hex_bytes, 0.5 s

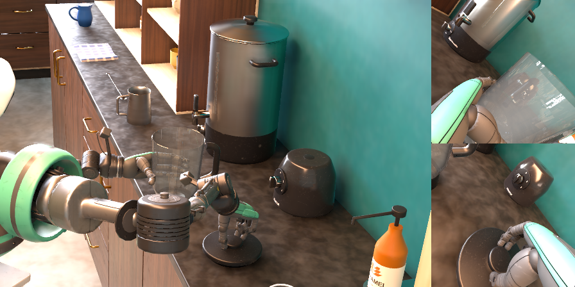R 102 971 1482, 0 100 0, 64 0 77, 47, tips 15 14 124, 24 75 126, 6 77 125, -10 41 65, -21 39 59. L -59 910 1696, 85 9 -51, -51 -1 -86, 96, tips 15 35 108, 21 -116 118, 4 -116 119, -13 -113 118, -28 -106 101. Camera 1011, 3 43 90, 100 -6 0

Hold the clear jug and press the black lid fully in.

83C81858E7F98077E3B0C80D8497F47F27BD7F68007D47FC8017FE7D080880E7E27FE7FA801801800800000800800800800800800800800800800800800800800800
